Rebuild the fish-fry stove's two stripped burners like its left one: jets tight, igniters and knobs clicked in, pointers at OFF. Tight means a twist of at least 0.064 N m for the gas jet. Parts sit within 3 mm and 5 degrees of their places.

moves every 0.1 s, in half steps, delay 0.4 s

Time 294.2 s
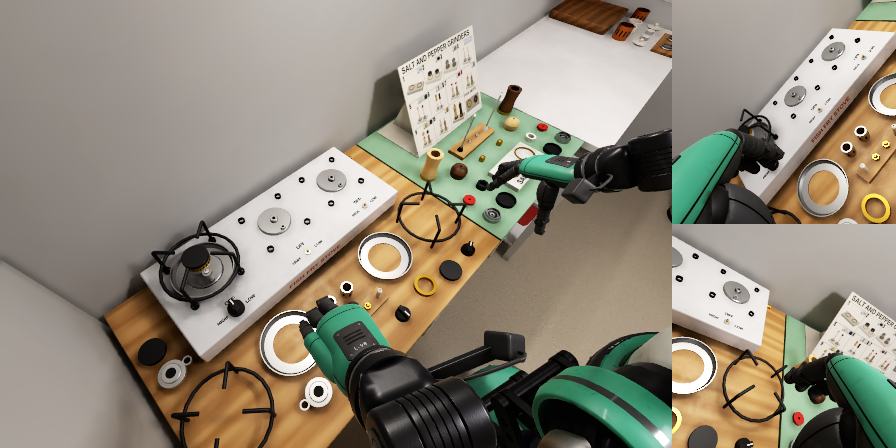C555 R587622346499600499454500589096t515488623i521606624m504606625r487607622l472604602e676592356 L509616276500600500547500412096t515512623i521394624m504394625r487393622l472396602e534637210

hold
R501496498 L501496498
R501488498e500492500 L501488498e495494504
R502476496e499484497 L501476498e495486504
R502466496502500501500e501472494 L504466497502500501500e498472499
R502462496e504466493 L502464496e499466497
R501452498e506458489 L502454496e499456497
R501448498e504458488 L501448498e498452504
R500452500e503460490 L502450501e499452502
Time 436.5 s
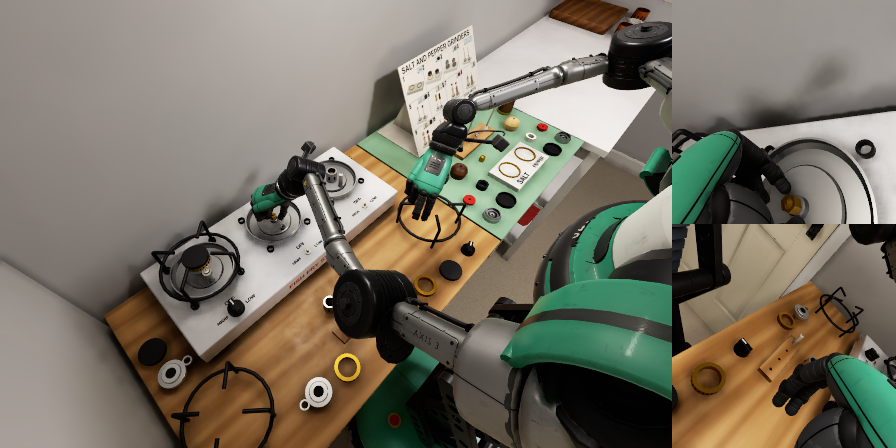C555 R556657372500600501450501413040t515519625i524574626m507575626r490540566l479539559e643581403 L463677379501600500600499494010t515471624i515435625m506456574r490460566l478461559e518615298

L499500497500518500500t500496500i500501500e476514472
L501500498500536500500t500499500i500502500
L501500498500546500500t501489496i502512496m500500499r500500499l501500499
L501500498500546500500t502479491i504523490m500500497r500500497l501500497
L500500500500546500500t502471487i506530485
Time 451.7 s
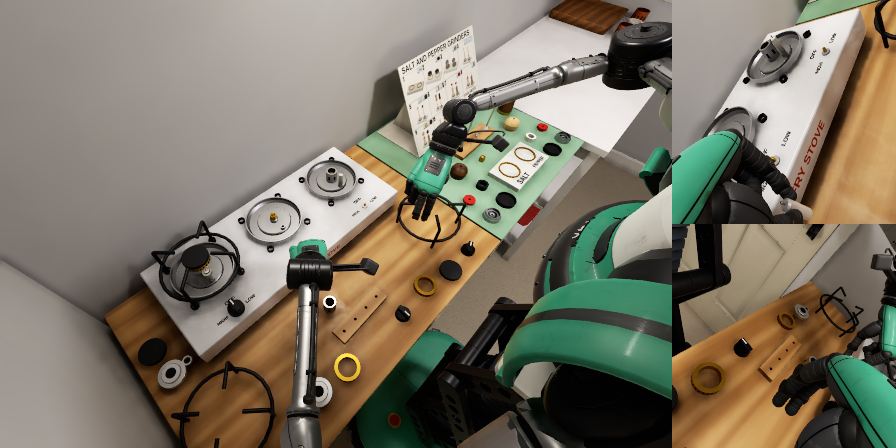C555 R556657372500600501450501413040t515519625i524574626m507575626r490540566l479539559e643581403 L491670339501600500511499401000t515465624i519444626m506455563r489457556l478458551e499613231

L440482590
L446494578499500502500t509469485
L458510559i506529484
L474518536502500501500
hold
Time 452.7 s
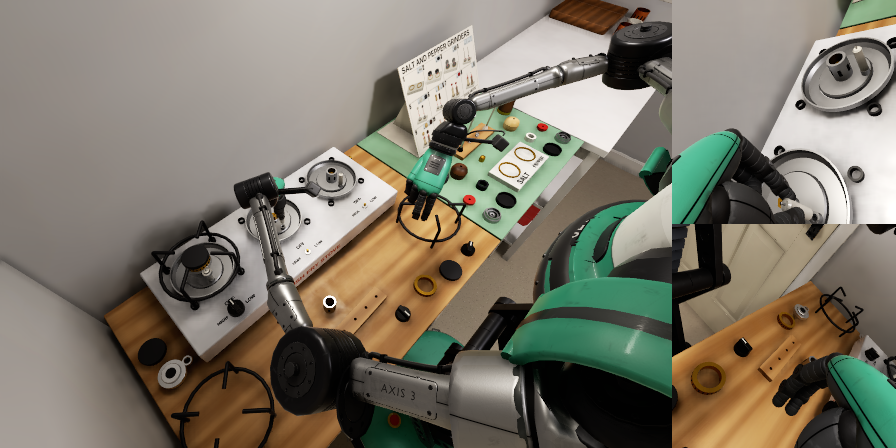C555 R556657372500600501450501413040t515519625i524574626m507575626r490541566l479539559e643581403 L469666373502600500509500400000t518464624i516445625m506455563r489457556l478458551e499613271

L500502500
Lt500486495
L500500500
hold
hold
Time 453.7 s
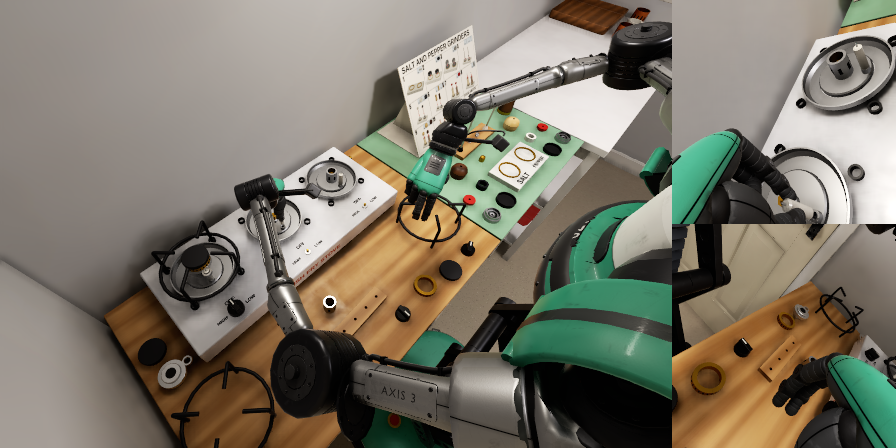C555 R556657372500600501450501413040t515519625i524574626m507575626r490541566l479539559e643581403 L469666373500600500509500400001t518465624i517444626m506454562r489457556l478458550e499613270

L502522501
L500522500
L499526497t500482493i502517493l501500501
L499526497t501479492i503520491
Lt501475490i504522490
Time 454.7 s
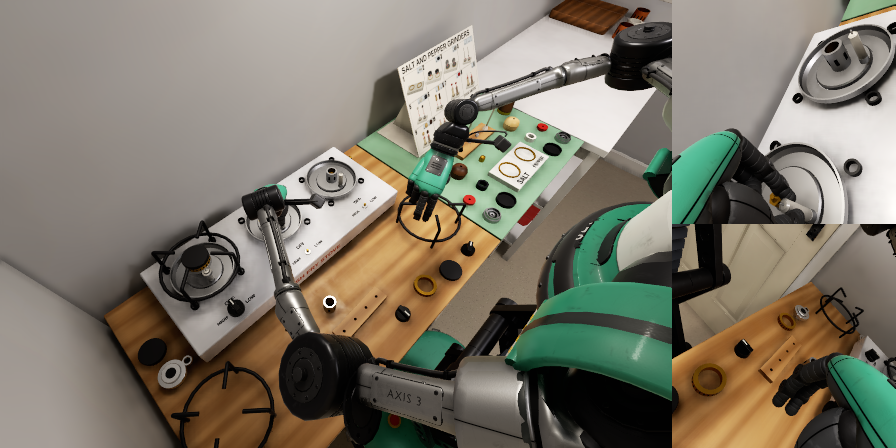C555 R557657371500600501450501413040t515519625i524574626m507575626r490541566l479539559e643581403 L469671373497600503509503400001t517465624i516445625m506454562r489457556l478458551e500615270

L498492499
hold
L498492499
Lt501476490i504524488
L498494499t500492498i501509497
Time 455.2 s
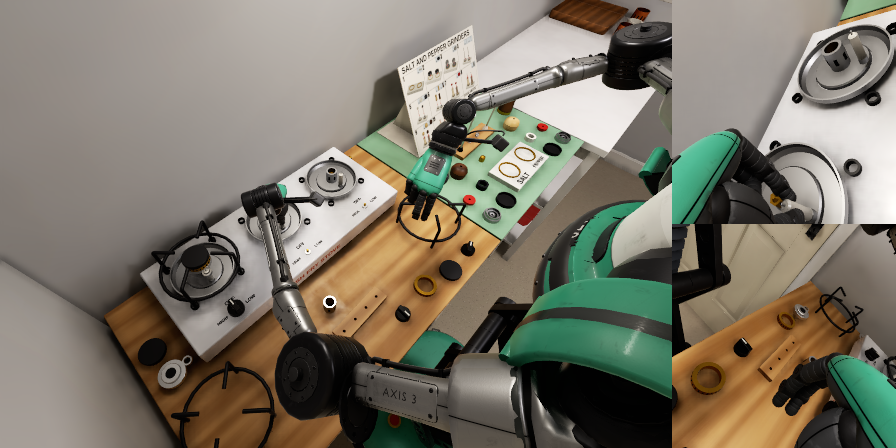C555 R556657372500600501450501413040t515519625i524574626m507575626r490540566l479539559e643581403 L469671373497600502509502400000t517465624i516445625m506454562r489457556l478458551e500615270

L498496499t500501500i500499500
Lt500501500
Lt500501500i500498500
Lt499501499i499498499
Lt499504499i499493499m500501502r500501501l500501501
Lt498509499i499490499m500502506r500500503
Lt498507500i499491500m500501504r500501504l501502505
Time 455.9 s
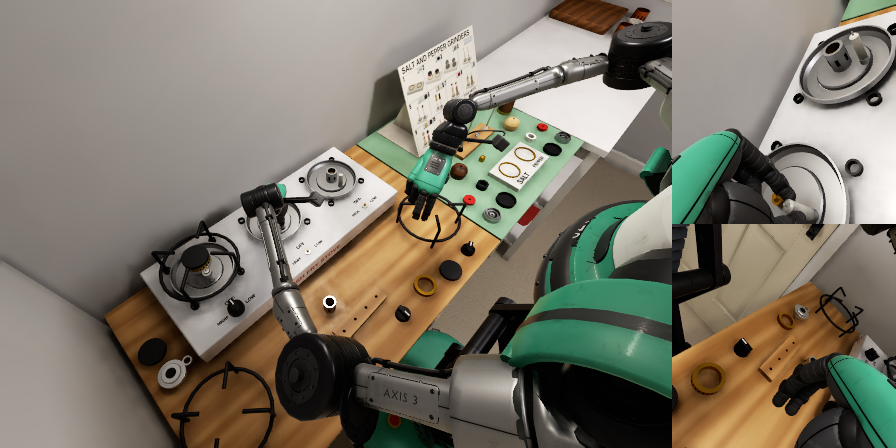C555 R556657372500600501450501413040t515519625i524574626m507575626r490541566l479539559e643581403 L469670373497600502509502400004t517468625i517443626m506454563r489457556l478458551e500615270

Lt499503501m500501507r500502507l501501503
L501492498m500499504l501501506
L500472500t500498500m500499504r500500503
L500456500m500500502r500500502l500501504
L502454501m500500502r500500502l500500502
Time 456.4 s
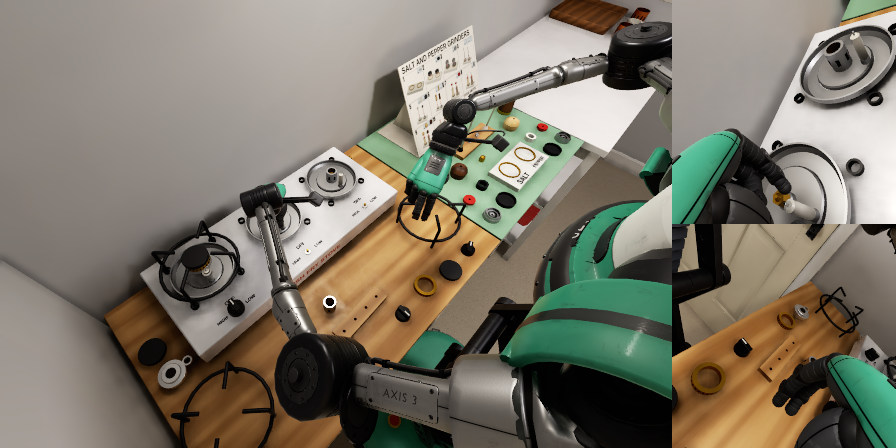C555 R556657372500600501450501413040t515519625i524574626m507575626r490540566l479539559e643581403 L469670373497600502509502400016t515476624i515433625m506456568r490458560l478460555e500615270

L500464500
L500480500m500500502
hold
L500500500
hold
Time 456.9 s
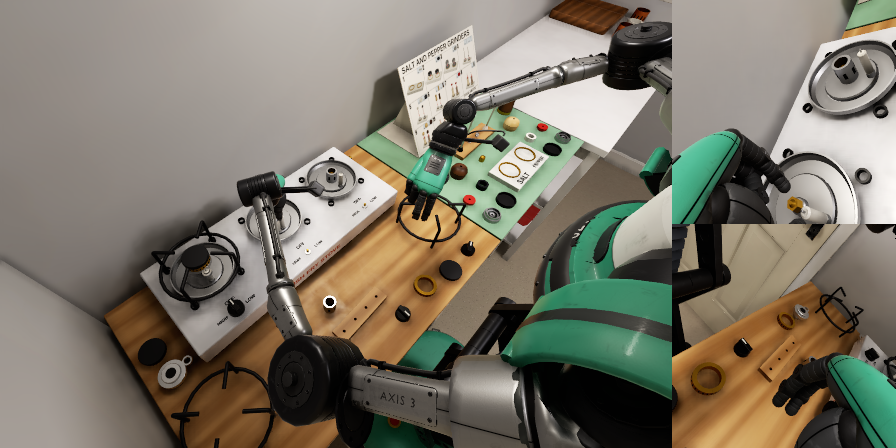C555 R556657372500600501450501413040t515519625i524574626m507575626r490541566l479539559e643581403 L469661373497600502509502400015t515474624i515432625m507456572r490459565l478461559e498613269

Lt499501501i500499501m500500501
Lt499508502i500490503m499499508
Lt499521502i502481502m498491530
Lt500532500i505472500m498465547
Lt501531497i507473497m498444542
Li506481497m501451522
Li504491497m502468504
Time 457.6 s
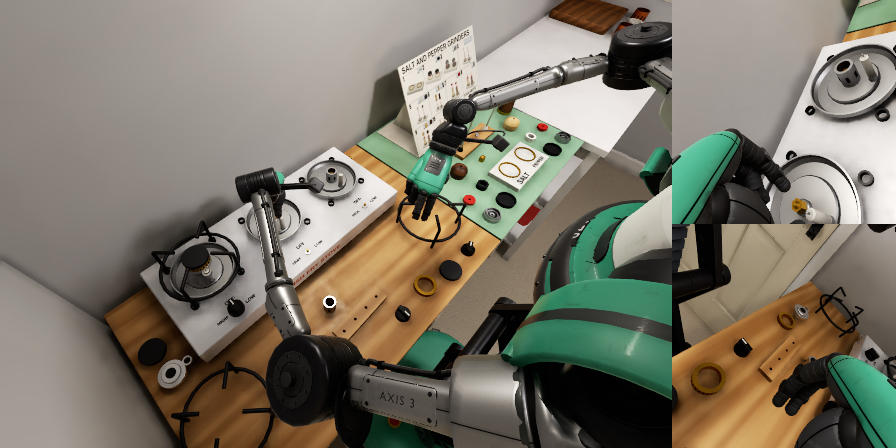C555 R556657372500600501450501413040t515519625i524574626m507575626r490541566l479539559e643581403 L469661373497600502509502400018t515476625i515429626m506456576r490459566l478461559e498613269

Lt500503499m502486499
hold
L508496488500498500500t500496501i501503500m501508500
L522492466500494500500t500490501i501508500m500513500e492502455
L537498445500488500500t500485501i501508499m500513500
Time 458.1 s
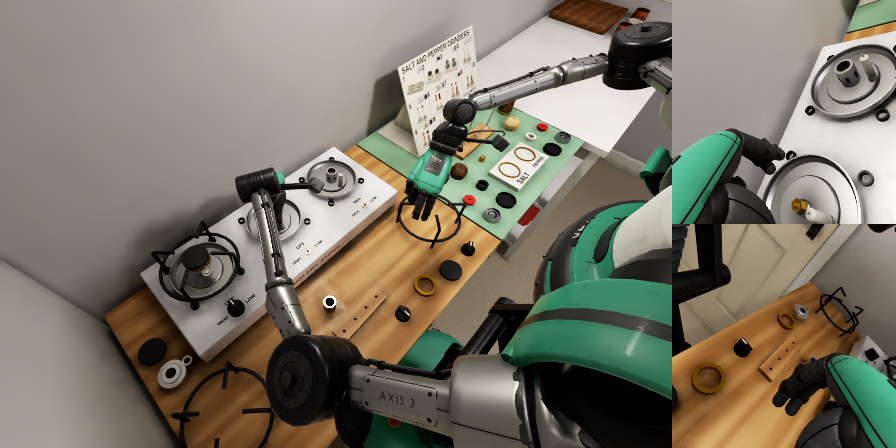C555 R556657372500600501450501413040t515519625i524574626m507575626r490541566l479539559e643581403 L469661373497600502509502400096t515511623i523396625m505401626r490459566l478461559e498613269

L549516426499484497500t500487500m500511500
L557532415499482497500t500488500i500507499m500512500
L561540412499482497500t500487500i500511500m500512500
L560542414497482496500t500486500i500513500m500512500
L559544416497482496500i500512500m500505500
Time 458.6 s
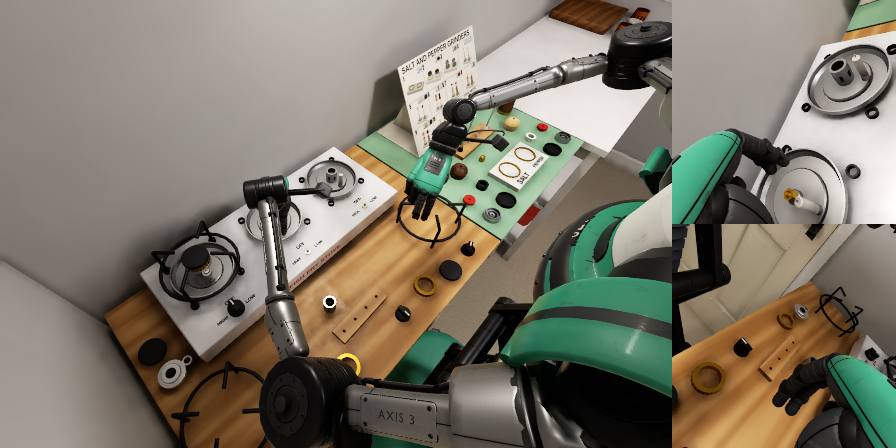C555 R556657372500600501450501413040t515519625i524574626m507575626r490541566l479539559e643581403 L473660367497600502514502401081t515503624i524407626m506406625r490459566l478461559e497614260

L559546416499482497500t500497500i500505500m500505500
L557548417499482497500t500498500i500504500
L549550426496484498500t500496500i500503500m500504500
L536552447498490499500t499500500i500502500m500501500
L523542469498494499500t500494499i500503499m500503499
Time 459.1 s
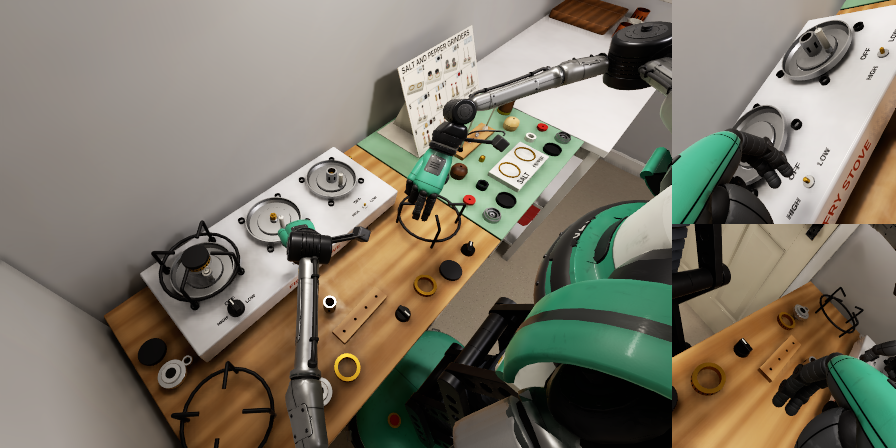C555 R556657372500600501450501413040t515519625i524574626m507575626r490541566l479539559e643581403 L491671341499600501533501406045t515483624i524422625m506423625r490459566l478461559e503617230

L509522487t500501500i500499500m500499500
Li500499500
hold
hold
hold
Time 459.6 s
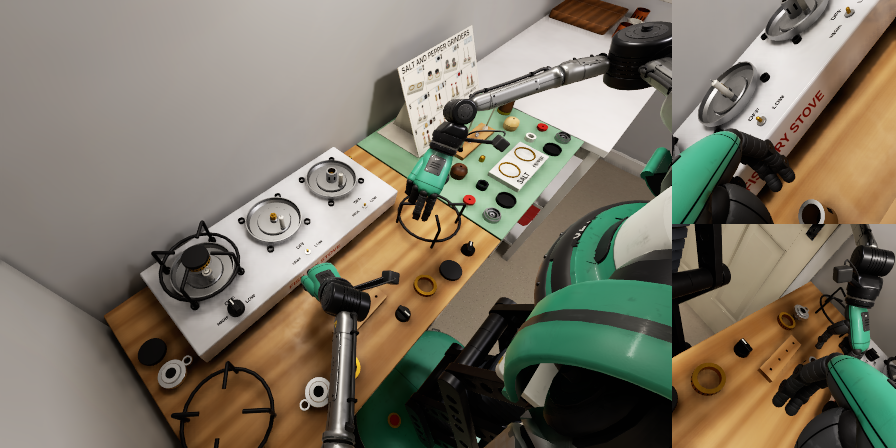C555 R556657371500600501450501413040t515519625i524574626m507575626r490541566l479539559e643581403 L501683326500600500543500410038t515479624i524426625m506427625r490459566l478461559e508617221

hold
L500498500
hold
L500498500
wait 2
L500516500
L500534500
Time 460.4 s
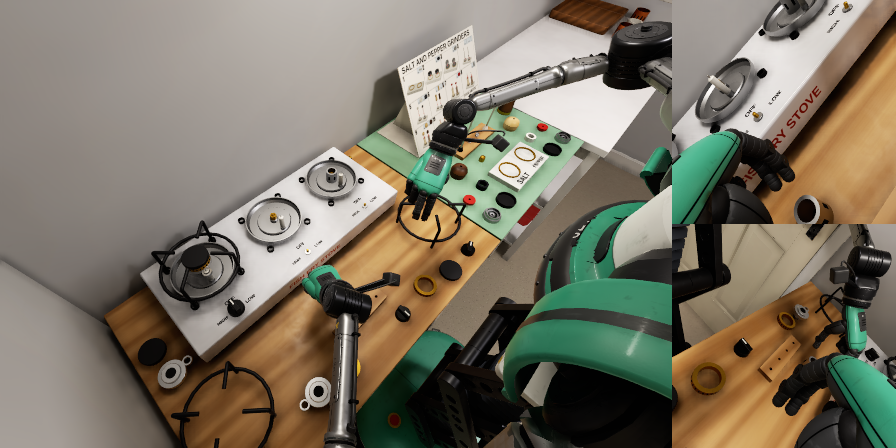C555 R556657372500600501450501413040t515519625i524574626m507575626r490541566l479539559e643581403 L501683326500600500543500410041t515481624i524425625m506425625r490459566l478461559e508617221

L502542501
L502540501
L500532500
L500522500
L500512500
hold
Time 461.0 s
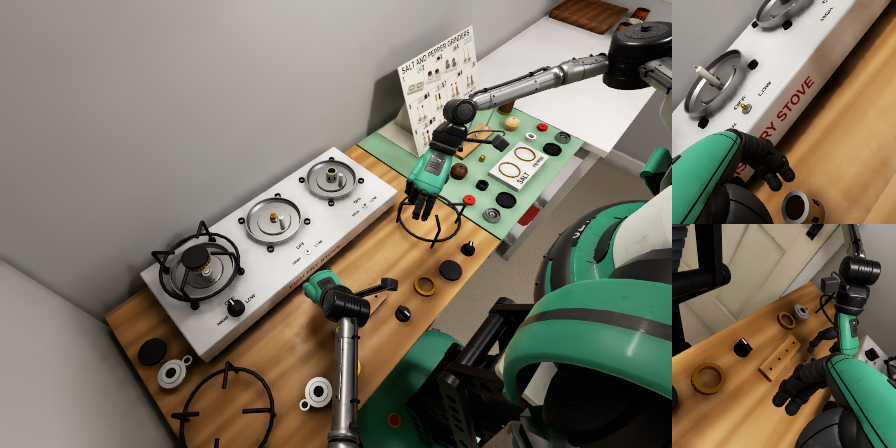C555 R556657372500600501450501413040t515519625i524574626m507575626r490541566l479539559e643581403 L501692326500600499543499410041t515481624i524425625m506425625r490459566l478461559e510620222

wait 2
Lt500495500i500504500m500505500
hold
Lt500495500i500504500
Lt500496500i500504500m500505500
Lt500496500i500504500m500505500
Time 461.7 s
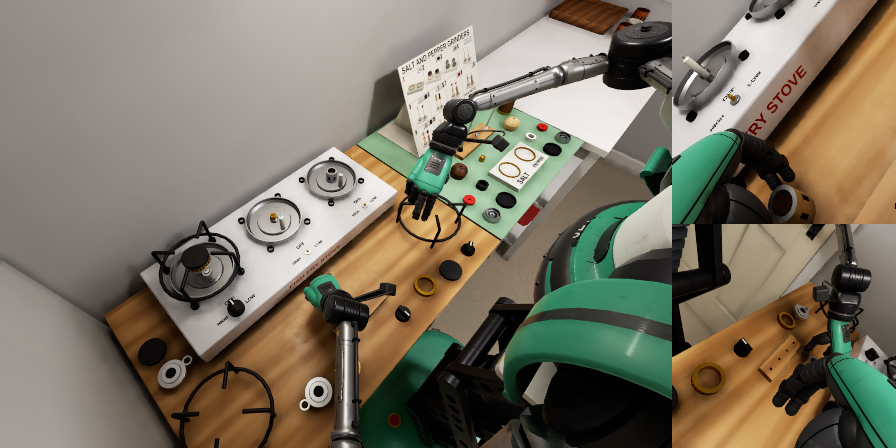C555 R556657372500600501450501413040t515519625i524574626m507575626r490541566l479539559e643581403 L501695327500600500543500410041t515481624i524425625m506425625r490459566l478461559e511622223

Lt500496500i500504500
Lt500501500i500504500m500505500
Li500504500m500499500
Lt500498500i499500500m500501500
Lt500489498i499502500m500503499r500500499l501500499
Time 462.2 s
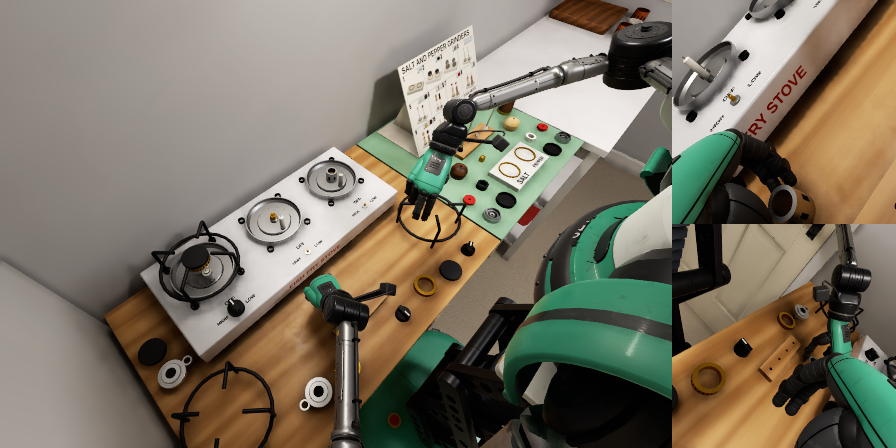C555 R556657372500600501450501413040t515519625i524574626m507575626r490541566l479539559e643581403 L501695327500600500543500410028t515475624i524431625m506432625r490459566l478461559e511622223

Lt501481495i499505498m500508497r500500497l501500497
Lt501481495i499508498m500509497
Lt501482495i499509497m500510496r500500497
Lr500500497l501500498
Lt501482495l501499498
Lr500500497l501499498
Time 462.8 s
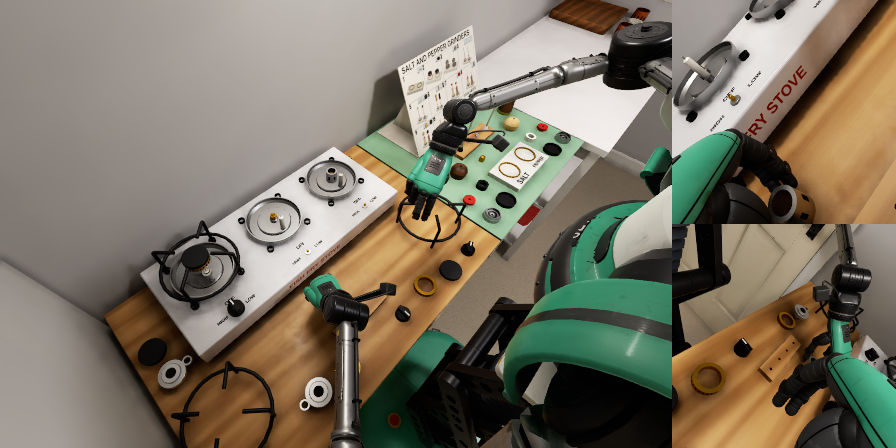C555 R556657372500600501450501413040t515519625i524574626m507575626r490541566l479539559e643581403 L501695327500600500543500410024t515473624i523434625m506434625r490459564l479461558e511622223

Lr500499497l500500498
hold
L500486500r500499497l500500498
L500460500t501486496i500506498m499508497l500499498e483480494
L495432506r500499498
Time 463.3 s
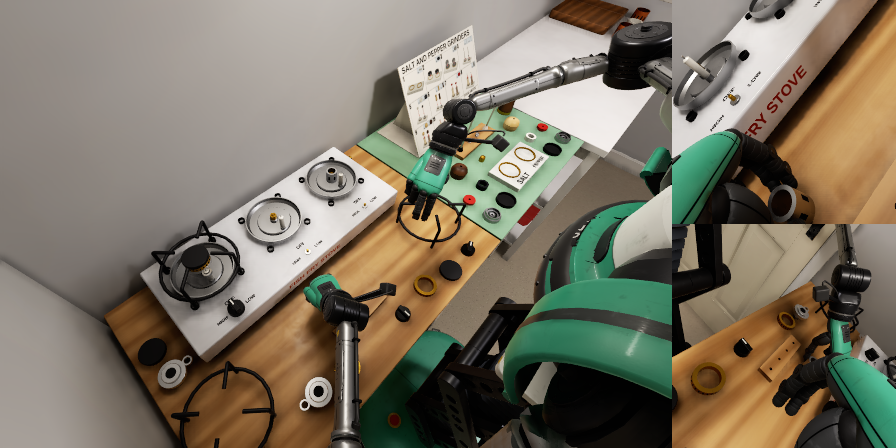C555 R556657372500600501450501413040t515519625i524574626m507575626r490541566l479539559e643581403 L501695327500600500543500410024t515473624i523434625m507434625r490459560l479460554e511622223

L487414516500502500500t501485496i499506499m499509497l500499499
L477410531500506500500t502483495i499507498r500499499l500499499
L465420547500510500500t502481494i499508498m500510496
L454436562498512499500t502480494i499509498m500511496
L446452574499514497500
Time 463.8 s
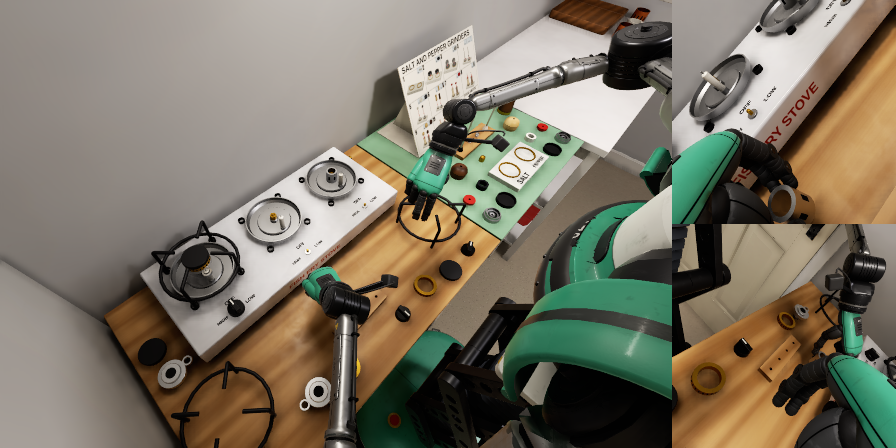C555 R556657372500600501450501413040t515519625i524574626m507575626r490541566l479539559e643581403 L499682328500600500542500409024t515473624i524434625m506434625r490458557l478459552e507617222

L444462579501516498500
L444466579502516501500
L444466579502514501500
L442466578502514501500
L441466580502516501500
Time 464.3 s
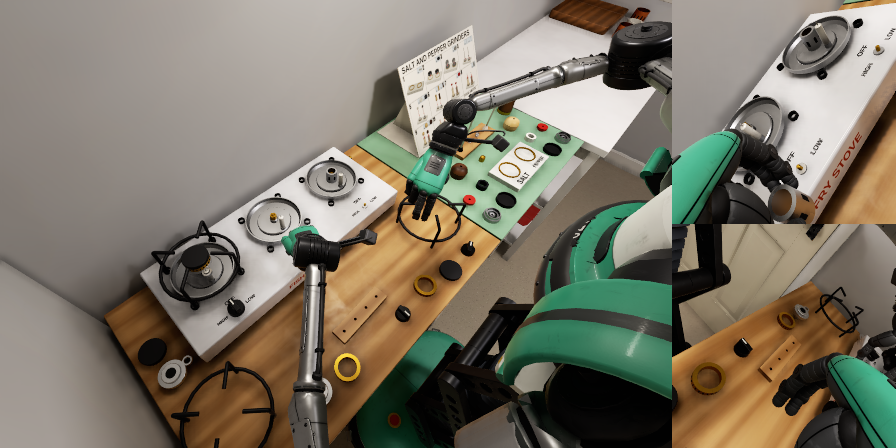C555 R556657372500600501450501413040t515519625i524574626m507575626r490541566l479539559e643581403 L489667343501600499533499405023t516473624i524434625m506434625r490458556l478458551e501616233

L441470580499516502500
L444488577499514502500
L447518572502512501500
L459542553502508501500
L479552527501504503500
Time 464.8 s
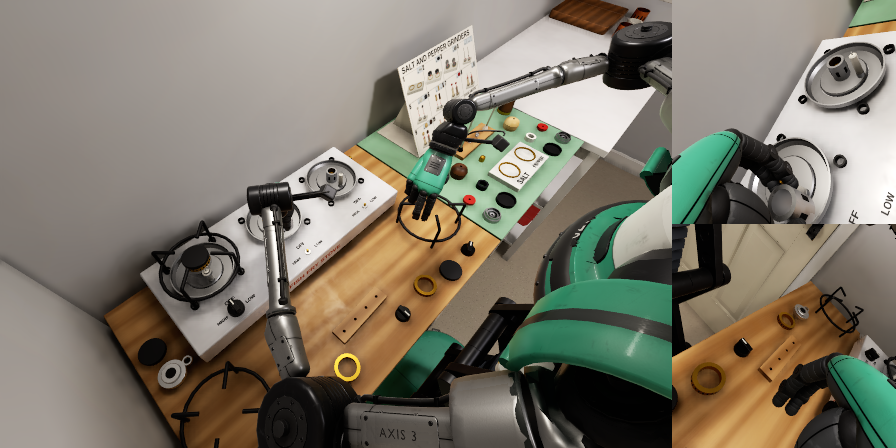C555 R556657372500600501450501413040t515519625i524574626m507575626r490540566l479539559e643581403 L471657367501600499516499401023t516473624i524435625m506434625r490458556l478458551e496612263

L494544508
L498522499
hold
L499500497
hold
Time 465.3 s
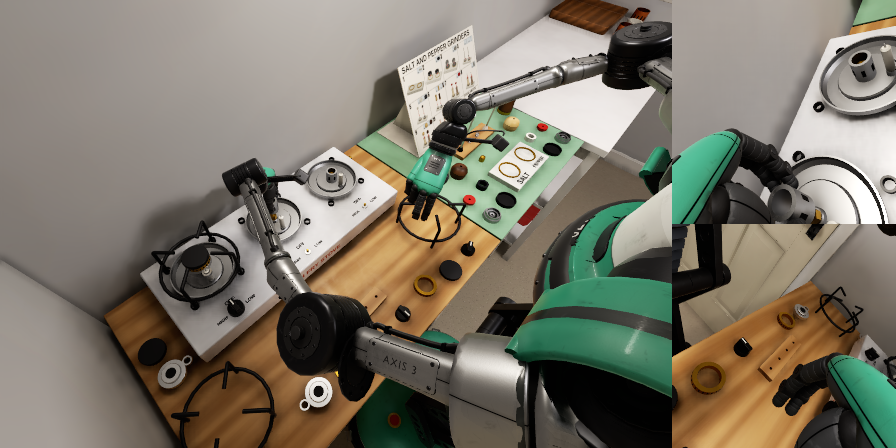C555 R556657372500600501450501413040t515519625i524574626m507575626r490541566l479539559e643581403 L463666379501600499509499400023t516473624i524435625m506434625r490458556l478458551e501609281

hold
L500504500503500499500
L499510497505500498500
L501518498
L500522500
L500524500
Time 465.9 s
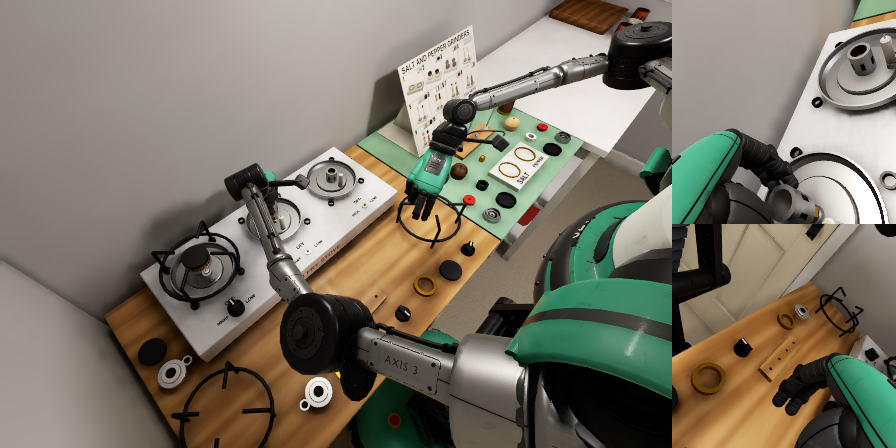C555 R556657372500600501450501413040t515519625i524574626m507575626r490541566l479539559e643581403 L463667379500600499509499400023t516473624i524435625m506434625r490458556l478458551e501610281

L500522500
L502520501
L502516501
hold
hold
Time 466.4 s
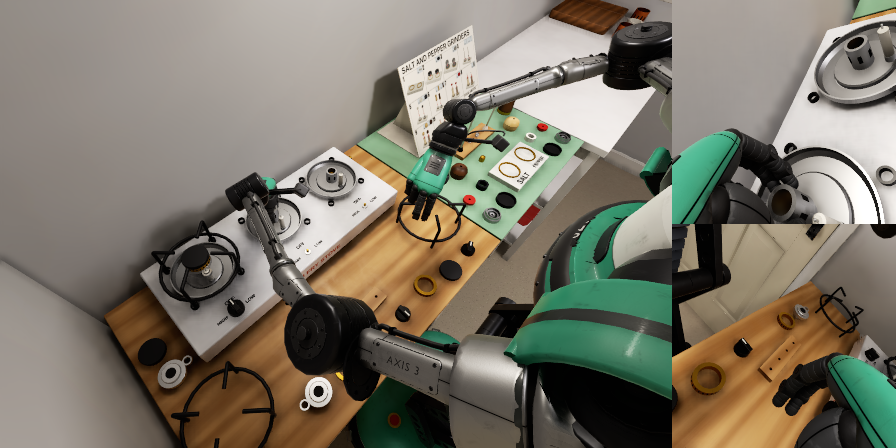C555 R556657372500600501450501413040t515519625i524574626m507575626r490541566l479539559e643581403 L463673379501600501509501400023t516473624i524435625m506434625r490458556l478458551e503612282

hold
Lt501485496i499507498m499508497
Lt500495499i500502499m500503499
Lt500501500i500499500m500499500
Lt500501500i500499500
Lt500502500i500498500m500498500
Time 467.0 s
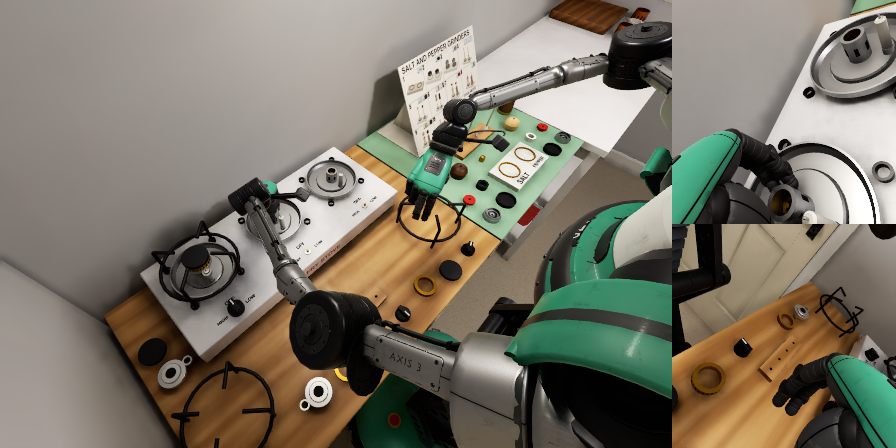C555 R556657372500600501450501413040t515519625i524574626m507575626r490541566l479539559e643581403 L463675379501600502509501400026t515474624i524433625m506433626r490458556l478458551e503612283

Lt500502500i500498500m500498500
Lt500506500i500493500m500494500r500501501l500501501
Lt500506500i500493500m500493500r500503503
Lr500502506l501502505
L500498500i499498500m500498500l501501504
hold
Lr500500502l501501503
Lr500500502
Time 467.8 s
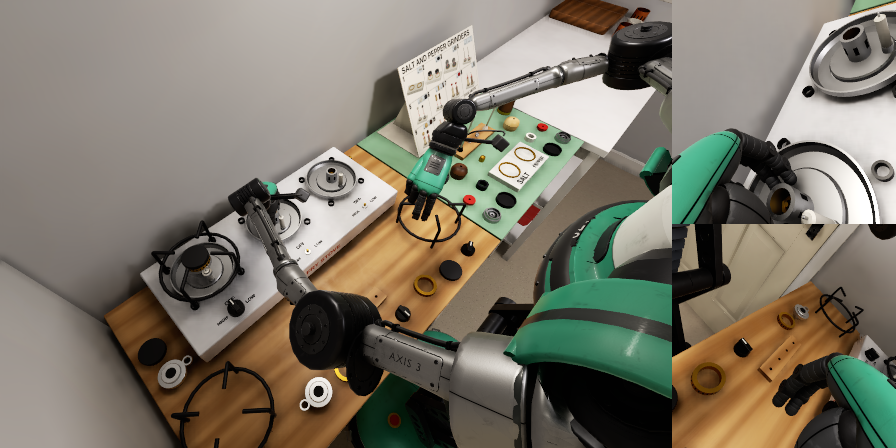C555 R556657372500600501450501413040t515519625i524574626m507575626r490541566l479539559e643581403 L463676379501600501509501400039t515480624i524426625m506426626r490460558l478459552e503612283

Lr500500502l500501503
Lr500500502
L501494498t500503500i500497500m500497500r500500502
L501474498t500508500i500492500m500492500r500500502l500499501
L502450492500504500500t500513500i500487500m500487500
L509434469500516500500e469490450
L519434442500528500500t500506500
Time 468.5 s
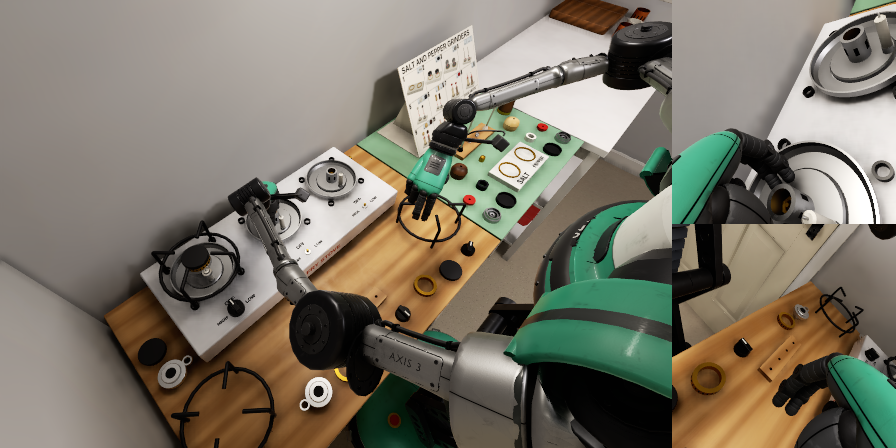C555 R556657372500600501450501413040t515519625i524574626m507575626r490541566l479539559e643581403 L463676379501600502509501400041t515481624i523425625m506425626r490460565l479462559e503612282

L527462417498538499500
L533494402498546499500
L535514397498550499500
L535520397499552497500
L533522398499552497500
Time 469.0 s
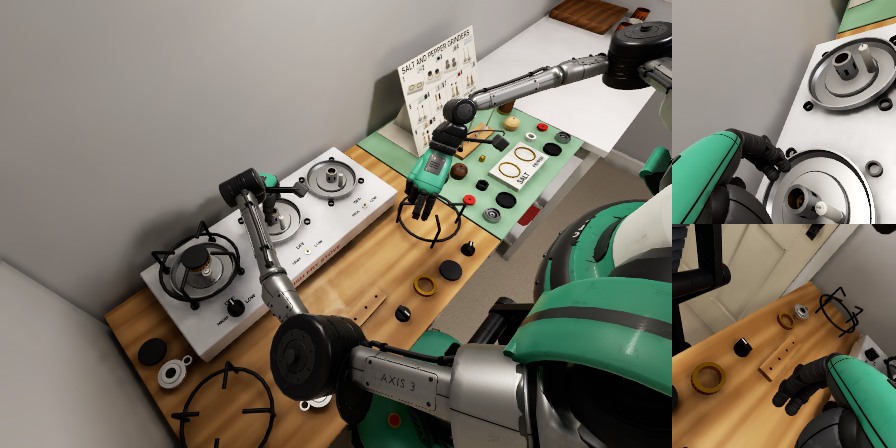C555 R556657372500600501450500413040t515519625i524574626m507575626r490541566l479539559e643581403 L465663373500600502498502400066t515494624i523412625m506412626r490460566l478461559e498611272

L533524398499552497500
L535524397498550499500
L535524397498550499500
L534524396499550497500
L534524396499550497500
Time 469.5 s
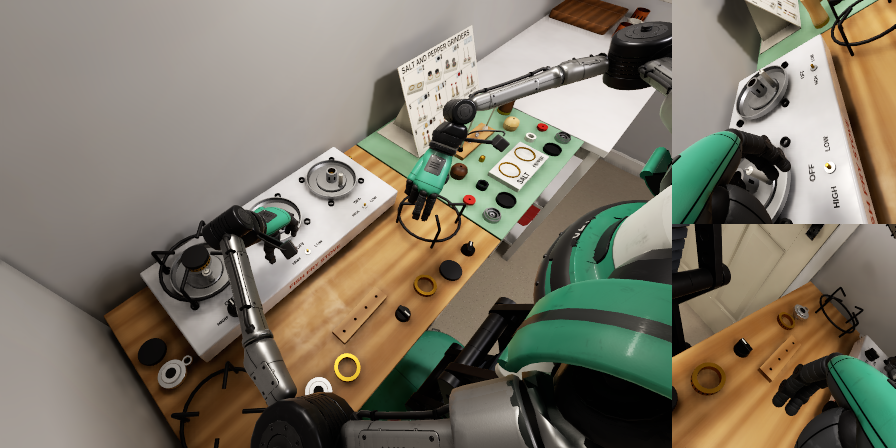C555 R556657372500600501450500413040t515519625i524574626m507575626r490541566l479539559e643581403 L475665343500600501450501413067t515494624i523412625m506412626r490460566l478461559e496613246

L535526397498552499500
L534524398498552499500e503474450
L533524398498550499500
L534526396498550499500
L535528397499550497500
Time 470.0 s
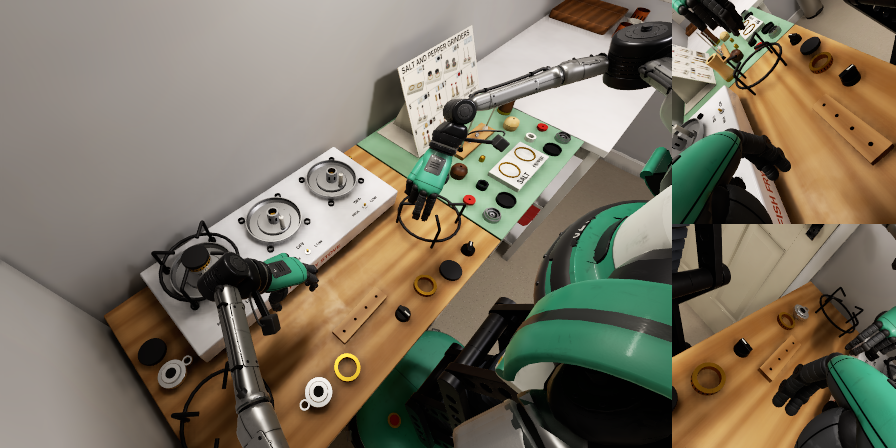C555 R556657372500600501450501413040t515519625i524574626m507575626r490541566l479539559e643581403 L484672315500600501417500445067t515494624i523412625m506412626r490460566l478461559e498610229

L533532402499548497500
L526538423498538499500
L518540448498524499500
L508526475498512499500
hold
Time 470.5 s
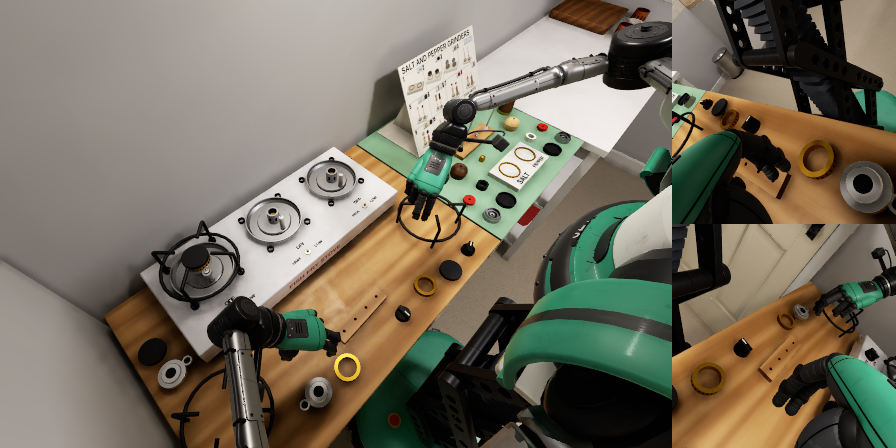C555 R556657372500600501450501413040t515519625i524574626m507575626r490541566l479539559e643581403 L493679287500600501401500489067t515494624i523412625m506412626r490460566l478461559e500602216

L500500500
hold
L500502500
L500516500
L499532502
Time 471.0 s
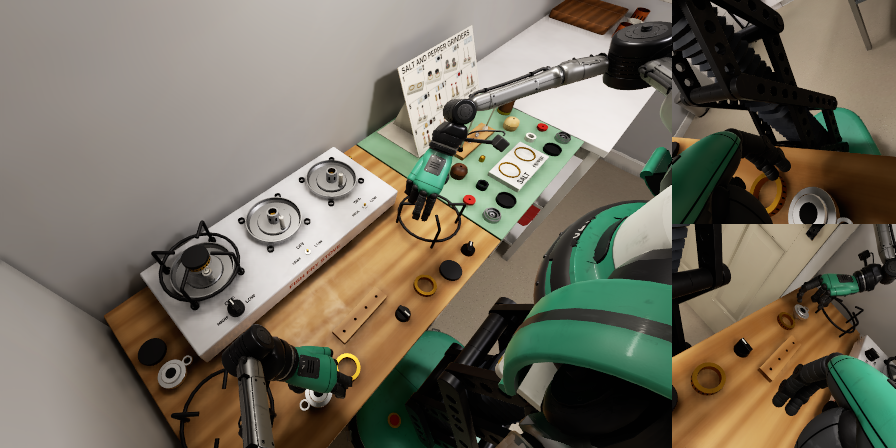C555 R556657372500600501450501413040t515519625i524574626m507575626r490541566l479539559e643581403 L496685278500600500400500505067t515494624i523412625m506412626r490460566l478461559e501602215

L499540502
L500540500
L502534501
L500524500
L500512500
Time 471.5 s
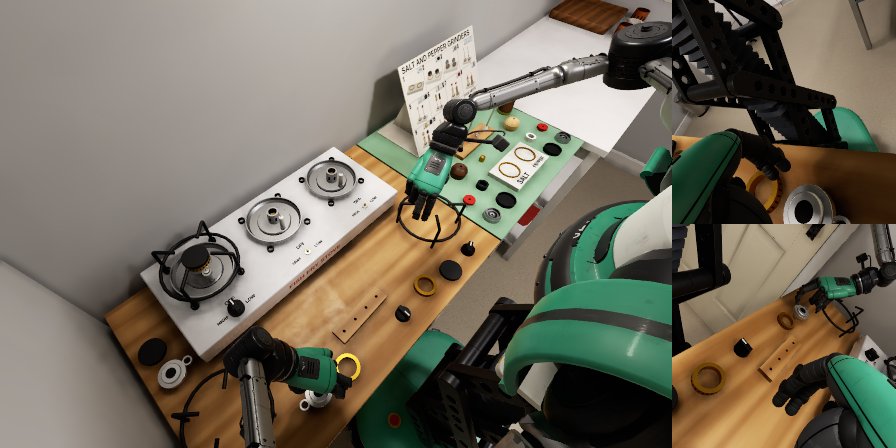C555 R556657372500600501450501413040t515519625i524574626m507575626r490541566l479539559e643581403 L496690278501600500400501504067t515494624i523412625m506412626r490460566l478461559e502605217

hold
hold
hold
Lt500494500i500505500m500505500
hold
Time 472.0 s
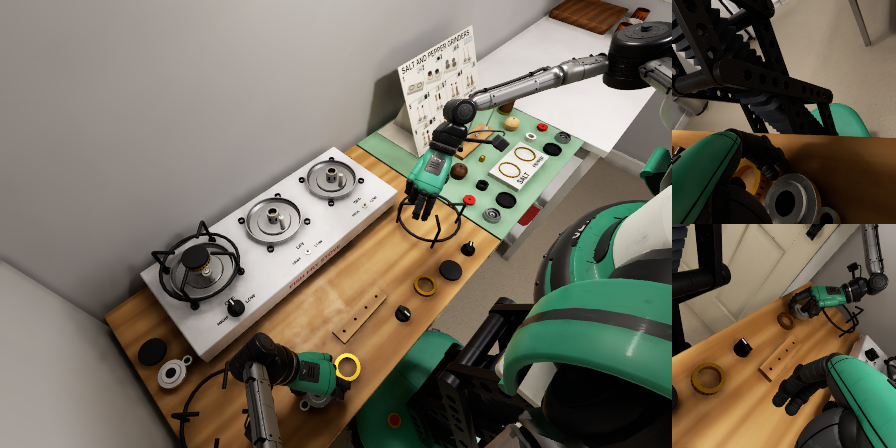C555 R556657372500600501450501413040t515519625i524574626m507575626r490540566l479539559e643581403 L496697278501600500400501504067t515494624i523412625m506412626r490460566l478461559e503609219

Lt500494500i500505500m500505500
Lt500495500i500505500m500505500
Lt500496500i500505500m500505500
Lt500501500i500505500m500505500
Lt500496500i500502500m500502499
Lt501486499i500505500m500505499r500500498l501500498
Lt501476497i499508499m500508498r500500497
Lt502475496i499510499m500510498l501500497
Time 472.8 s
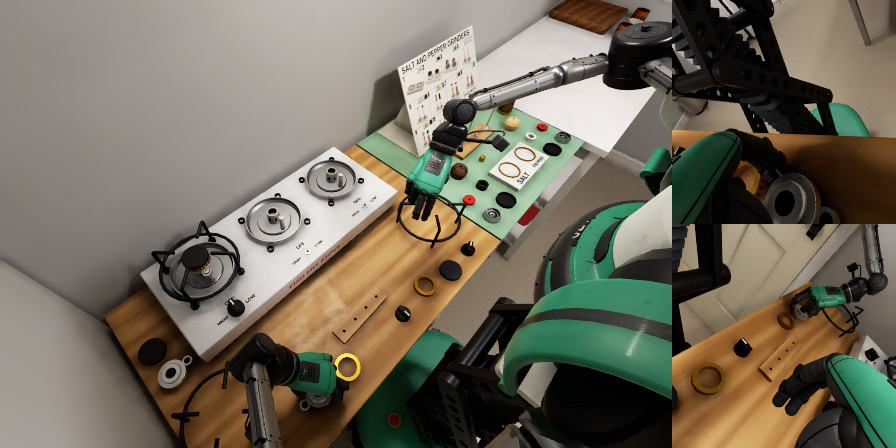C555 R556657372500600501450501413040t515519625i524574626m507575626r490540566l479539559e643581403 L496697278501600500400501504053t515488624i524419625m506419626r490460566l478461559e503608219

Lt501476495i499513498m500513497r500500497
Lr500500497l500500498
Lr500500497l500500498
Lr500500497l500500498
L499486506500498500500
L495464518500492500500t502476495r500499497l500499498
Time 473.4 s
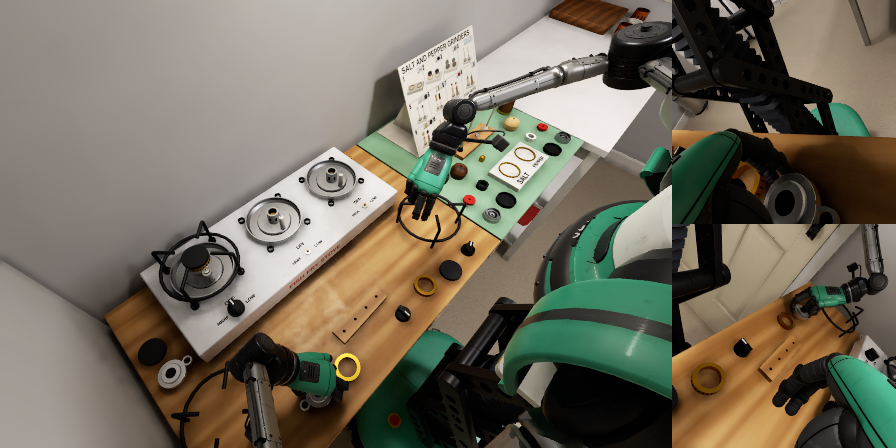C555 R556657372500600501450501413040t515519625i524574626m507575626r490541566l479539559e643581403 L496697278500600500400500504050t515486624i524420625m506420625r490460562l479461556e503608219

L486450540500480500500
L476450569500468500500
L470454588500460500500r499499498l500499498
L469460594500456500500
L468464596500454500500
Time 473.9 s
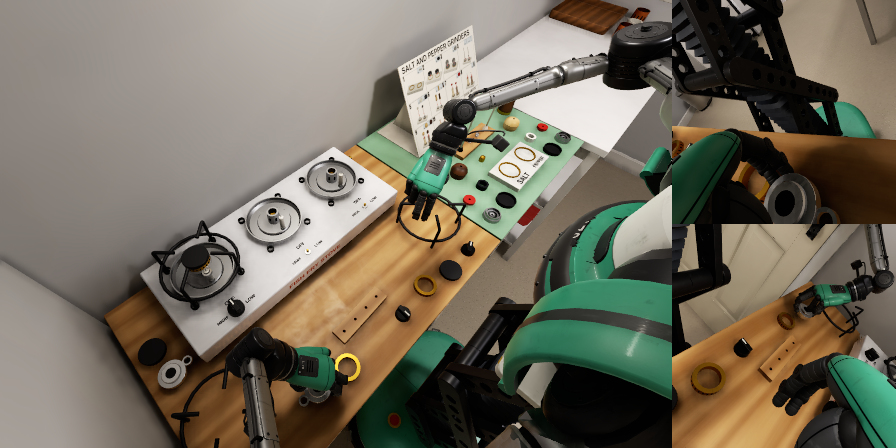C555 R556657371500600501450501413040t515519625i524574626m507575626r490541566l479539559e643581403 L495691282500600500400500497050t515486624i524421625m507420625r490459558l479460553e502607219

L468464596500454500500r500498499l500499499e488512545
L468464596502454501500
L468464596501454503500
L468464596501454503500
L468464596502454501500
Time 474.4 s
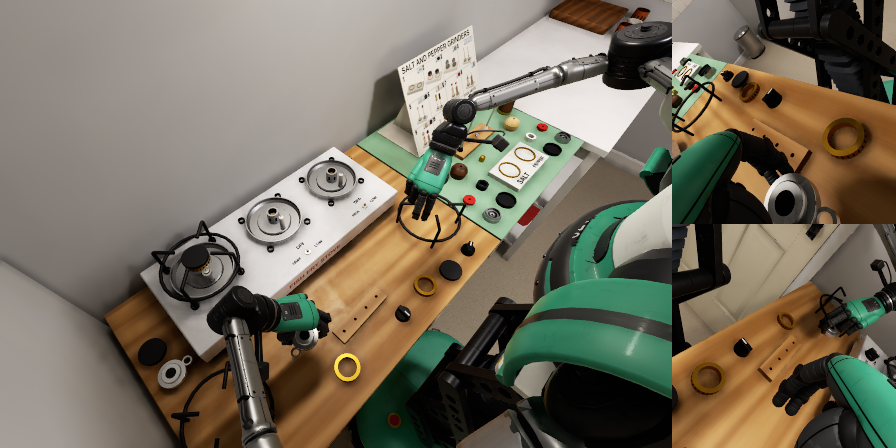C555 R556657372500600501450501413040t515519625i524574626m507575626r490541566l479539559e643581403 L486680308501600500410501457050t515486624i524421625m507420625r490458556l478458551e499612230

L468464596502454501500
L468464596501454503500
L468464596501456503500
L468466596502456501500
L467466598502454501500
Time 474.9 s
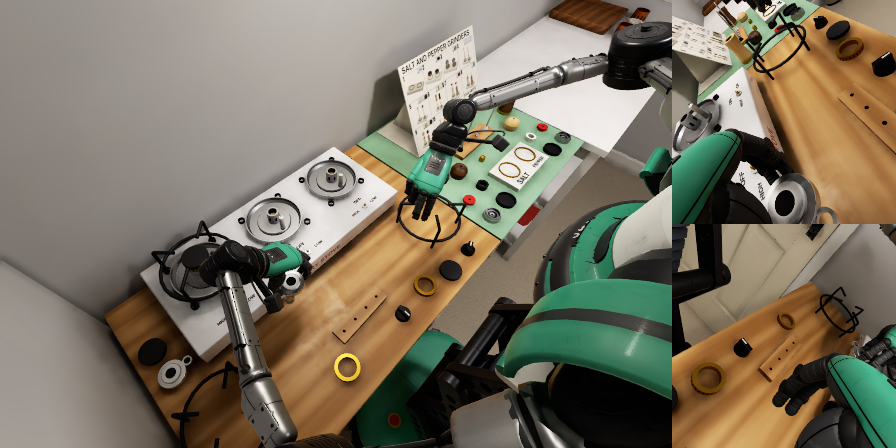C555 R556657372500600501450501413040t515519625i524574626m507575626r490540566l479539559e643581403 L478670334501600500436501423050t515486624i524421625m507420625r490457556l478458551e497614245

L467466598501454503500
L467470598501454503500
L467482598501452503500
L474504581501460503500
L482530552501474503500t503476495
